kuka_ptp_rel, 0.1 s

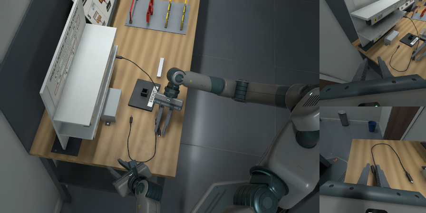R joints 41 12 -39 88 -101 90 -59, 564 67 844, -23 71 -67, 95 31 -1, 24. L joints 119 86 -126 139 45 -49 -122, 553 373 1026, 74 -18 -64, -23 -97 0, 38. Torso joints 706. Base. Camera 149 732 2371, 28 -43 -86, -79 -61 5

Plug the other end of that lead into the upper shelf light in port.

R: PTP_REL {A1 -0.27, A2 0.24, A3 0.00, A4 0.65, A5 0.02, A6 0.00, A7 0.30}
